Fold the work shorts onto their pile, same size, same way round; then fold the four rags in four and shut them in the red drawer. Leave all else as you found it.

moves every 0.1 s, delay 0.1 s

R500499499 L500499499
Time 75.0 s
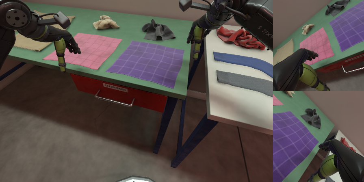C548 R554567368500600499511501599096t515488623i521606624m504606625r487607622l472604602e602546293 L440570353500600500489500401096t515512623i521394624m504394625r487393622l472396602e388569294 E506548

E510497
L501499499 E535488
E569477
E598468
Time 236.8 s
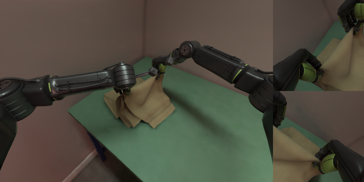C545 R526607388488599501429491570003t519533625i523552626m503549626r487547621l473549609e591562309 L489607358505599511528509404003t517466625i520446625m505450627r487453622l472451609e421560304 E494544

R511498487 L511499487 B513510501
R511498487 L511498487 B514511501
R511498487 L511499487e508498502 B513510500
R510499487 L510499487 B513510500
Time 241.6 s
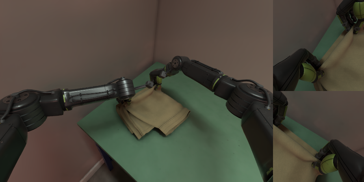C545 R525630393495600495429499570003t519531625i524550626m503549626r487547621l473549609e579571313 L489630363507600502528500404003t517466625i520446626m505450627r487453622l472451609e424570303 E494544

R499499499i493488495m501492496
hold
hold
Ri498486494
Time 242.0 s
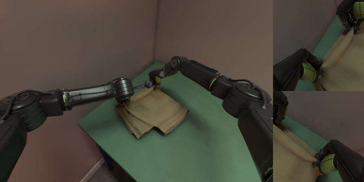C545 R524631394495600495429500570003t517531626i520550626m502548626r487547621l473549609e577571314 L488631364506600502528500404003t517466625i520446626m505450627r487453622l472451609e423571303 E494544

E498501
E486508
E469517
E459523
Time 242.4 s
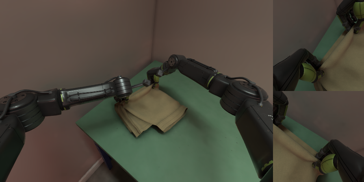C546 R520631395495600495427500568003t517532626i521551626m502548626r487547621l473549609e575571316 L484630364506600502531500405003t517466625i520446626m505450627r487453622l472451609e421570301 E492545

E467518
hold
hold
hold
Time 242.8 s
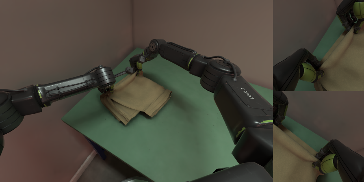C550 R498629397496600495418500558003t517532626i521551626m502548626r487547621l473549609e563570326 L466629361506600503543500410003t517466625i520446626m505450627r487453622l472451609e413569291 E485549

hold
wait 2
R498500500499500499500 L498501500499500499500
R496502502 L497502501
R494504503499500498500 L494504503498500499500
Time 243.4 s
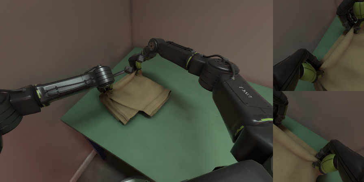C550 R497630397497600494418501557003t517532626i521551626m502548626r487547621l473549609e560570327 L466630362507600502544499410003t517466625i520446626m505450627r487453622l472451609e412569291 E485549

R494505503499500497500 L493505504498500499500
R493506504499500497500 L493506504498500499500
R493506503498501498500 L493506504498500499500
R494505502499500498500 L494505503498500499500
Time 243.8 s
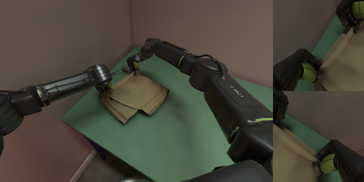C550 R495632399500600492418504557003t518532626i521551626m502548626r487547621l473549609e553570327 L464632364508600499543496410003t517466625i520446626m505450627r487453622l472451609e413570290 E485549

R495505501499500498500 L495504502498500499500
L496503501
L497503501
hold
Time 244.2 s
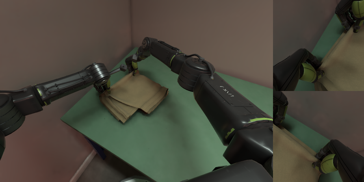C550 R493633401502599490419507558003t518531626i521551626m502549627r487547622l473549609e545570328 L462633365510599497543493410003t517466625i520446626m505449628r487453622l472451609e413571291 E485549

hold
R497503499501500501500m502493496r501500500 L497502500501500501500t500478492m500509495
R496502500502500502500t499516494i499496498m501502498r499508502l497508502 L496501501502500501500t499488495i501503498m499500497r499492501l498493502e498496500
R496501501502500503500t498496499i500516501m501516500r499519502l497522502 L495500502503500502500t498507499i501487500m499485499r498477502l497481503e498496500
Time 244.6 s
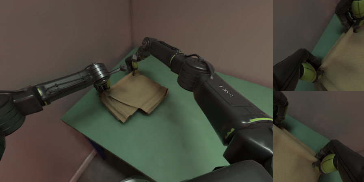C550 R493632402501600491419506558004t517532625i521551626m502550627r487549622l472550610e545570328 L462633366509600498543494410004t518466625i520445626m504448628r487452622l472449609e413570291 E485549

R496500502502500503500t497481500i500526501m501531500r499529501l499530501 L494499503504500502500t497521500i501476500m500475499r498467501l500469501
R495499502503500504500t498478500i500528499r500528499 L494497502504500502500t497524500m500472499r500474499
R496498501503500504500t498479499i500520498m501515499r501516498 L495496501504500502500t498523500i500482499m500483499r502486498
R498497500503500503500t498485497i500509498m501507498r501507498l502508498 L496495501505500502500t499516499i500493499m500492499r502495498l502493498
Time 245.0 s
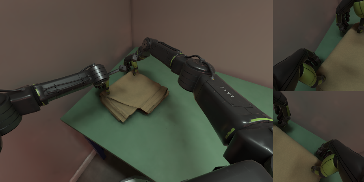C550 R491632403496600494418500558050t516515625i521580626m503579627r487580623l471579611e547571327 L460633367506600503543500410051t515487624i521421626m504420626r486420622l472420611e412569290 E485549

R498496500503500503500t499489498i500502500m501503499r501502499 L497495501505500502500t499510499
R498496501503500504500 L497495502504500502500
R497496501503500504500t499497500 L496496502503500502500t500499500
R497497500502500503500t499500500 L496497501503500502500t500494501
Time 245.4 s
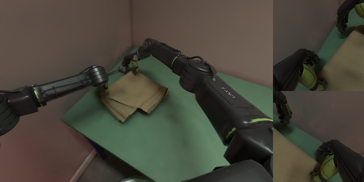C550 R489631404491600498419494558063t515504623i521582626m504582625r488582622l472585609e547572327 L458631368504600509543506410063t514496623i521418625m504418626r487418621l473416609e411569290 E485549

R497497499t499502501 L497497501t501493501
R499497499501500501500t500504501 L499498500501500500500
Rt500505501 Lt500497500
Rt501506501 Lt500498500
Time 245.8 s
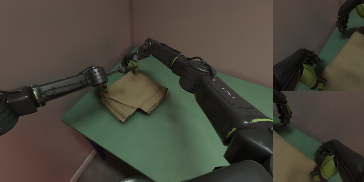C550 R489631405489599499419491557060t514507624i521582626m504582625r488582622l472585609e547572327 L457631369503599511543508410056t515489624i521418625m504418626r487418621l473416609e411569290 E485549

Rt501505500
R500497497t501505500 L500497499
R500490497 L500491498501500501500
R500482498501500501500 L500482498502500501500
